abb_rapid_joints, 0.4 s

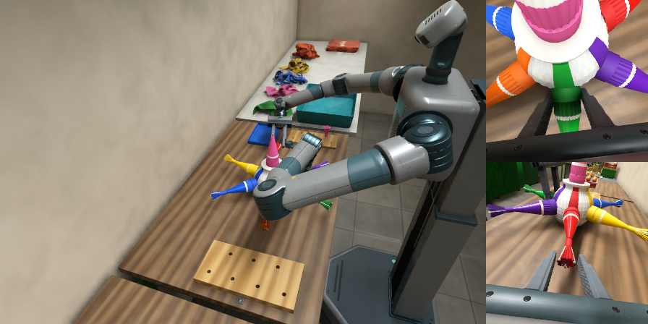R joints 58 50 -78 65 -39 77 -105, 605 -270 70, -16 87 -47, 98 18 0, 45. L joints 70 26 -96 129 -128 90 87, 464 43 67, 25 -7 -97, -29 -96 -1, 56. Torso joints 753. Base. Camera 285 1012 930, 31 -75 -59, -94 -34 -5
T_ROB_R: MoveAbsJ [58.2,49.8,-77.6,65.2,-38.8,76.5,-105.4], vmax, fine, tool0;
T_ROB_R: g_MoveTo 44.5;
T_ROB_L: MoveAbsJ [70.2,25.7,-95.6,128.7,-128.2,89.9,86.8], vmax, fine, tool0;
T_ROB_L: g_MoveTo 55.7;
Set_torso [752.7];
Set_base [0.0,0.0,0.0];

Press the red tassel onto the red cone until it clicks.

T_ROB_R: MoveAbsJ [58.1,49.7,-77.3,62.9,-38.6,78.3,-106.7], vmax, fine, tool0;
T_ROB_L: MoveAbsJ [70.1,26.0,-95.5,129.0,-128.1,89.5,86.6], vmax, fine, tool0;
T_ROB_L: g_MoveTo 49.3;
